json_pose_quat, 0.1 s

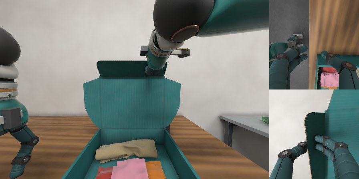R 562 -62 1175, 99 0 -11, -11 2 -99, 8, tips 0 -15 146, 12 10 146, -12 11 146. L 341 236 930, -1 0 -100, 100 0 -1, 33, tips 0 26 145, 12 -24 147, -12 -24 146. Base. Head 0 4. Camera 199 0 1103, 100 0 -7, 0 -100 0
{"right": {"position": [0.562, -0.062, 1.175], "rotation": [0.475, -0.523, 0.531, -0.468], "gripper": 0.008, "thumb": [0.000, -0.015, 0.146], "index": [0.012, 0.010, 0.146], "middle": [-0.012, 0.011, 0.146]}, "left": {"position": [0.341, 0.236, 0.930], "rotation": [0.004, -0.707, -0.707, 0.002], "gripper": 0.033, "thumb": [0.000, 0.026, 0.145], "index": [0.012, -0.024, 0.147], "middle": [-0.012, -0.024, 0.146]}, "base": [0.000, 0.000, 0.000], "head": [0.000, 0.071]}

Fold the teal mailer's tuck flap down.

{"right": {"position": [0.561, -0.062, 1.167], "rotation": [0.491, -0.504, 0.512, -0.492], "gripper": 0.000, "thumb": [0.000, -0.003, 0.141], "index": [0.012, 0.007, 0.145], "middle": [-0.012, 0.008, 0.145]}, "left": {"position": [0.342, 0.236, 0.930], "gripper": 0.032, "thumb": [0.000, 0.025, 0.145], "index": [0.012, -0.024, 0.146]}}
